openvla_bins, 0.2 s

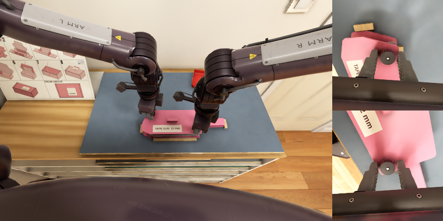R 118 60 559, 0 53 85, 29 -81 51, 34. L -56 9 593, 0 53 85, 19 -83 52, 34. Base. Camera 585, 0 -53 -84

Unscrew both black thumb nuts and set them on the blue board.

128 128 129 128 177 205 78 128 128 128 128 177 205 78 128 128 128
